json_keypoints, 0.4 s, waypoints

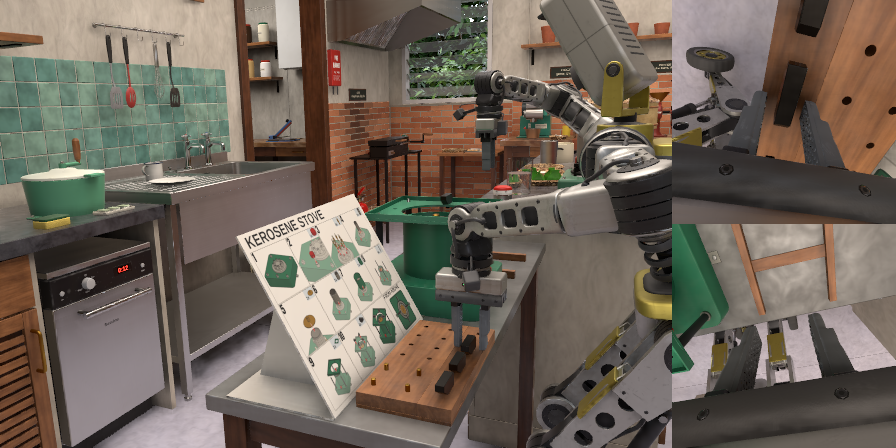R 356 -212 1041, 0 0 -100, 2 -100 0, 45. L 256 388 803, 0 0 -100, 100 1 0, 32. Base. Camera 35 1324 1207, 44 -87 -20, -90 -44 -4
{"right": {"points": [356.5, -211.2, 1161.3, 355.6, -179.2, 1041.3, 356.8, -243.9, 1041.4]}, "left": {"points": [256.8, 388.2, 923.3, 282.5, 388.5, 803.2, 230.4, 388.0, 803.4]}, "base": [0.0, 0.0, 0.000]}

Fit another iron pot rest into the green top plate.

{"right": {"points": [356.3, -211.1, 1161.5, 355.6, -179.2, 1041.4, 356.8, -243.8, 1041.6]}, "left": {"points": [256.9, 387.9, 923.2, 266.9, 388.1, 803.2, 246.9, 387.9, 803.2]}}
